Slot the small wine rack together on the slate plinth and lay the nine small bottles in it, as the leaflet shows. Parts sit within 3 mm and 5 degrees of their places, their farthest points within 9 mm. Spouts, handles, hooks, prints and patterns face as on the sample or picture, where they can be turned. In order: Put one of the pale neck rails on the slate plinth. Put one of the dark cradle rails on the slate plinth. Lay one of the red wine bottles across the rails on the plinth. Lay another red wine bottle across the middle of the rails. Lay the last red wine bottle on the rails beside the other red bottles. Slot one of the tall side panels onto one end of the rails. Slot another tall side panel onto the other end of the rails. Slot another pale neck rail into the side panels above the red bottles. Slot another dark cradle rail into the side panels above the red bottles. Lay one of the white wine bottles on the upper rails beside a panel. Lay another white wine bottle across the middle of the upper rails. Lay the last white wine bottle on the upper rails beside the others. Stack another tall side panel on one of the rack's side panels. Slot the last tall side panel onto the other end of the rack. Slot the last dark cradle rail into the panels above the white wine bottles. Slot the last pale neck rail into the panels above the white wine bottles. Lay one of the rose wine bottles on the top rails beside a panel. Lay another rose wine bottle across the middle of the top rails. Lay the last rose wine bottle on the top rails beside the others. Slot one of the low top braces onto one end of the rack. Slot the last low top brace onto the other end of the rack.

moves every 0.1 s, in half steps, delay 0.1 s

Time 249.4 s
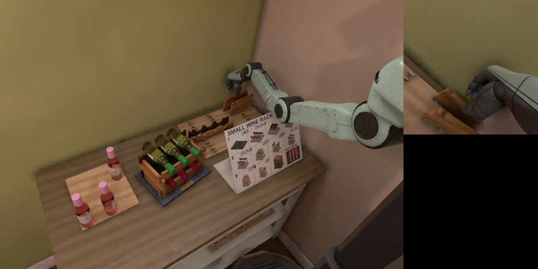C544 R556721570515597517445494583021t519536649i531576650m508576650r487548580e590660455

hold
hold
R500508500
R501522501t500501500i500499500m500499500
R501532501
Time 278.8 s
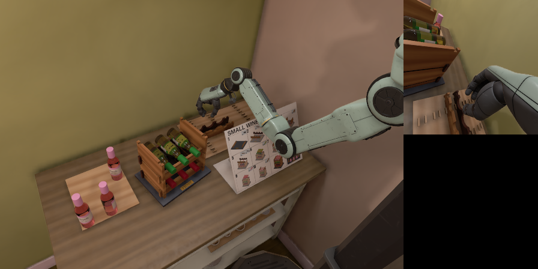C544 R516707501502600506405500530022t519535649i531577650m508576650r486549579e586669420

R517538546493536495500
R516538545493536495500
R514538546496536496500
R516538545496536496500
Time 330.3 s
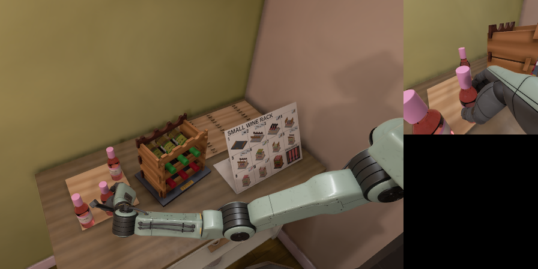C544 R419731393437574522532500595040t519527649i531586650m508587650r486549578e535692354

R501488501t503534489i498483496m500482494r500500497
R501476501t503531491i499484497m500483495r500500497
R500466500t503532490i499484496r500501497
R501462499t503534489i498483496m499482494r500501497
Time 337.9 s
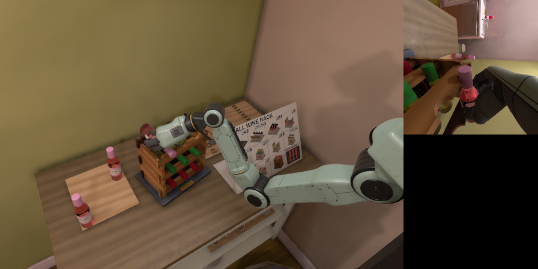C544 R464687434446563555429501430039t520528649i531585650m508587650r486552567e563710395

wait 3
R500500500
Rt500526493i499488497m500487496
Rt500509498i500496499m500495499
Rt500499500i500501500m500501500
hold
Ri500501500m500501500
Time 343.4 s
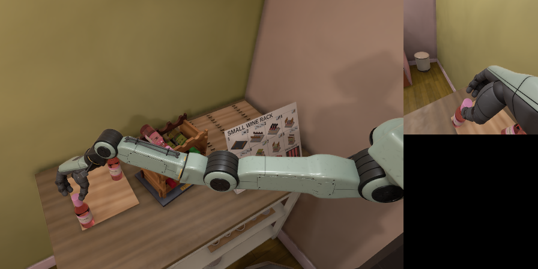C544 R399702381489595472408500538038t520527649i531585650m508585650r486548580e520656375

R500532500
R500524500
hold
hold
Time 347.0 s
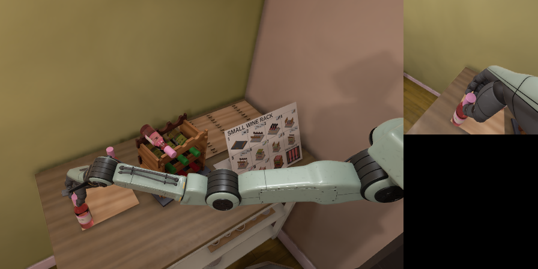C544 R400708380476595481439500579023t520535648i531577649m507578649r486552567e521664364

Rt500493500i499508500m500508500r500499503
R500500500t500492500i500509500m501507500r500499506
Ri500505500m501504500r500499506
Rr500499507
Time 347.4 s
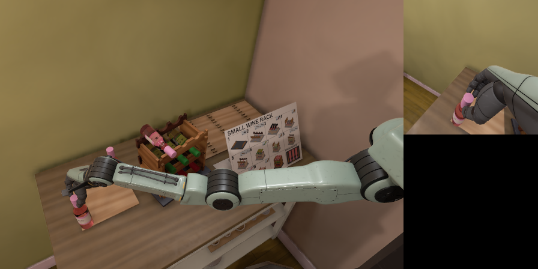C544 R399708380476595481439500579037t520529648i530585649m508585649r487551571e521664364

Rr500499506
Rt500500501r500498505
Rr500499503
hold
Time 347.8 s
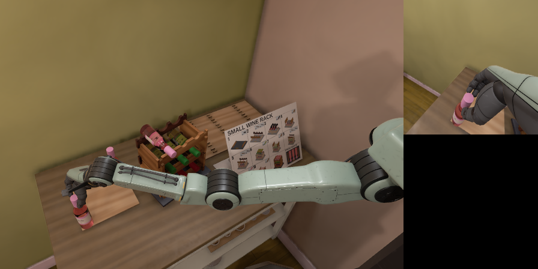C544 R399708380476595481439500579039t519527649i530585649m508585649r487549579e521664364

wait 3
R500500500
hold
hold
R503488503t500498500i500502501m500502501
R505480506497502503500t500494500i500505501m500505501
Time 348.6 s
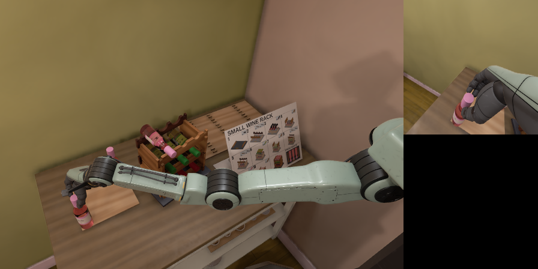C544 R399708380476595481439500579039t519527649i530585649m508585649r487549579e521664364

R514484512494504508500t500491499i500508500m500508500
R523496520491506514500t500491500i500508500m500509500
R530508524488506519500t500494500
R536514522485506522500i500503500m500503500
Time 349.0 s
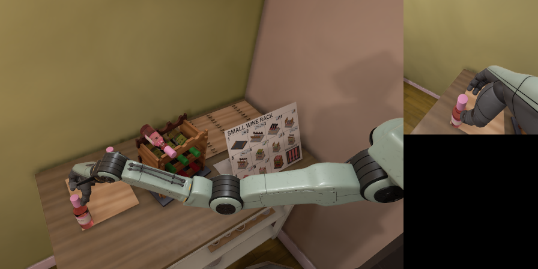C544 R403705383467592477442499581057t519518649i531594650m508594650r487549579e524673366

R537520520482506525500
R540524521482504527500
R539526519480504529500
R534526517480504529500
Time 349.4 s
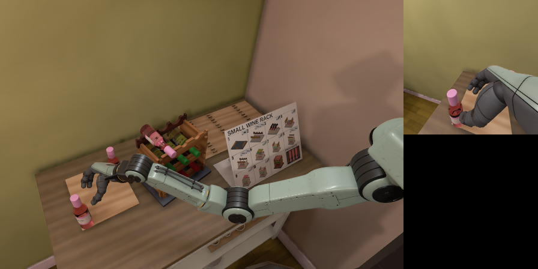C544 R410709387449580468445499584060t519517649i531596650m508596650r487549579e537694370

R526524511483504526500
R518520508486504521500
R504518499491502514500
R490518492
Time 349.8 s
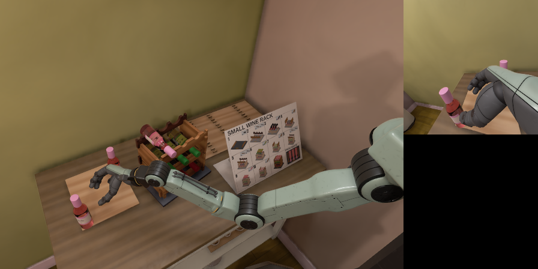C544 R415713389435565461448500585060t519517649i531596650m508596650r487549579e549707371

R489514494
R495504497
hold
R500498500
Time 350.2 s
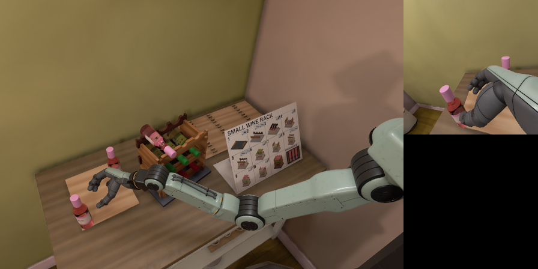C544 R413716388435564460448500585060t519517649i531596650m508596650r487549579e550707371

hold
hold
R489508491
R477518483
R471526480
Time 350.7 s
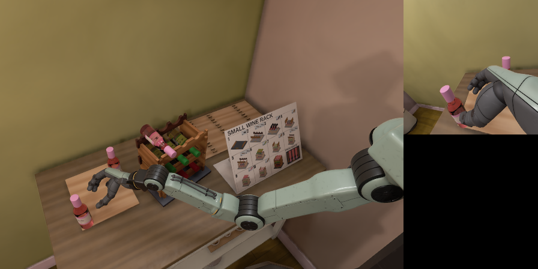C544 R412716388434564460448500585060t519517649i531596650m508596650r487549579e549707371

R470528481
R470528481
R473528482
R475524485
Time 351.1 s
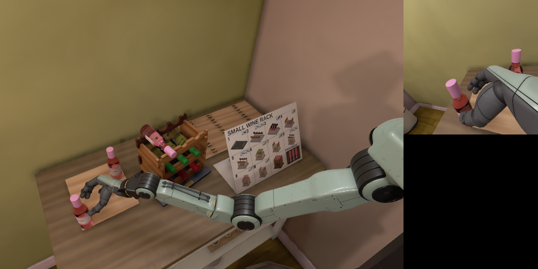C544 R405723383435564460448500585060t519517649i531596650m508596650r487549579e545703369

R482518489
R490508495
R499502499
hold
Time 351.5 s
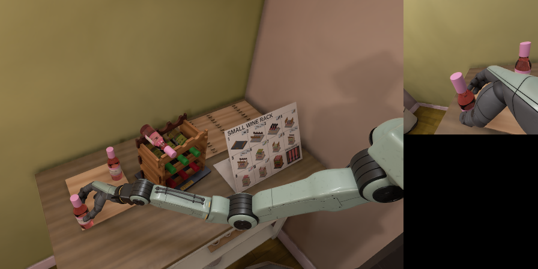C544 R401727381435564460448500585060t519517649i531596650m508596650r487549579e542700368

Rt500503500i500498500m500498500
Rt500506500i500495500m500495500
Rt500509500i500492500m500491500
R500500500t500511500i500490500m500490500
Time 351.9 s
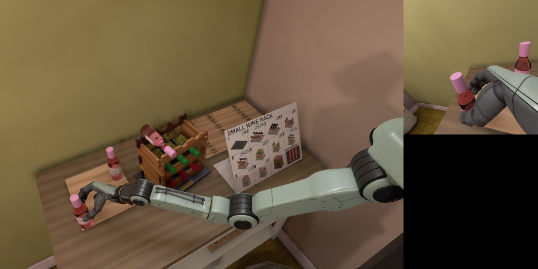C544 R401727381435564460448500585056t519519649i531594650m508594650r487549579e542700368

Rt500511500i500489500m500489500
Rt500501499i500499499m500499499
Rt501513496i499494498m500496497r500500498
Rt503527492i498488497m500491496r500500496
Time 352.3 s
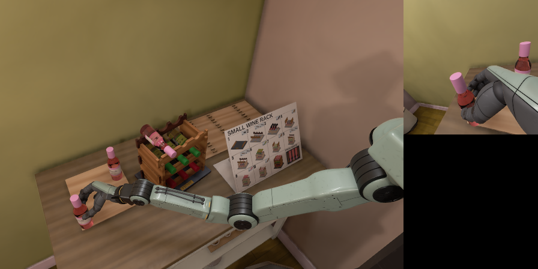C544 R401727381435564460448500585041t519526649i531586650m508584650r487549579e542700368

R500496500t503532490i498484496m499487495
R500486500t503530491r500500497
R500476500t504531491i499481496m499485496r500500497
R500464500i499481496r500500497
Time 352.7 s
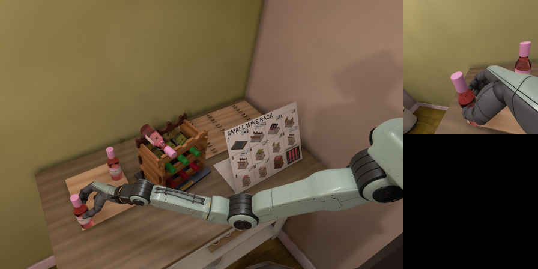C544 R401726381435565460448500585038t518529648i530587650m507585649r487549575e542700368

R503460500r500501497
R503466500t505532490r500501497
R501478501
R500488500m500486495r500501497
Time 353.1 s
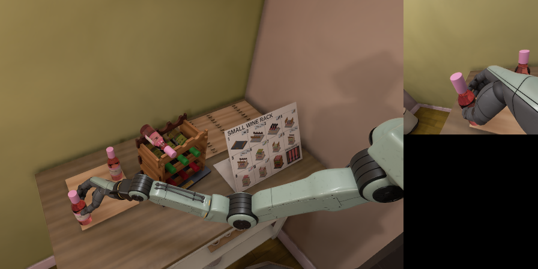C544 R401719381435564460448500585037t518528648i531586650m507584649r487550572e541699368

R500492500
hold
Rt506532490r500501498
hold
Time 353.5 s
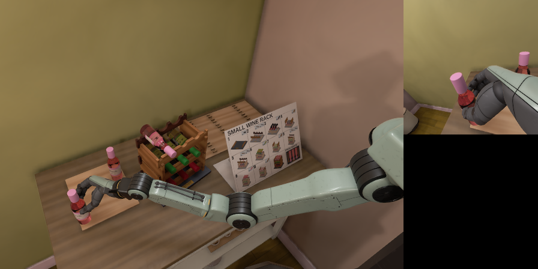C544 R401718381435564460448500585037t518528648i531586650m508584649r487551569e541699368

hold
R505484503504498502500
R510472508508494503500
R516460515515490505500
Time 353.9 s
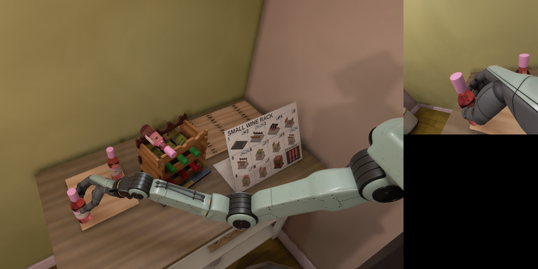C544 R401716381435565461447497585037t519528648i531586650m508584649r487551567e541699368

R524454524524486506500
R531450531528482507500
R536448534531482507500
R540450539531484507500
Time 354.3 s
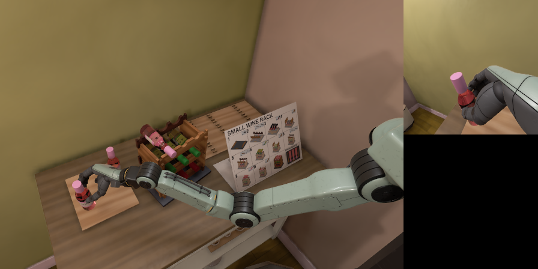C544 R407706387436569466438480576037t519528648i531586650m508583649r487551567e544702371

R543450539531482507500
R545450541531482507500
R545450541529484509500
R546452542532484509500
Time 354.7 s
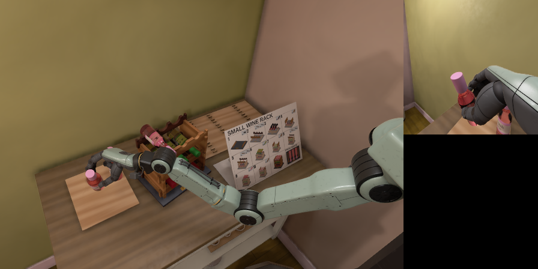C544 R416696396436573475431459560037t519528648i531586650m508583649r487551567e550706375

R546454542532484509500
R546452542531484507500
R547454544531484507500
R549454542532484509500
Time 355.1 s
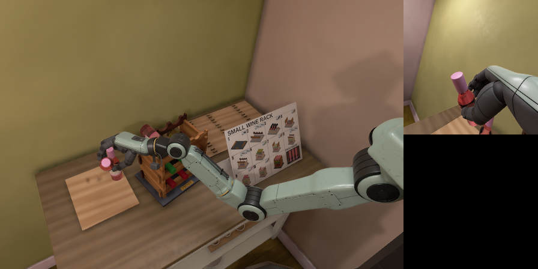C544 R426686406434574486428443539037t520528648i531586650m508583649r487551567e554709381

R549454542532484509500
R549454542532484509500
R552456542532486509500
R554460543531486507500
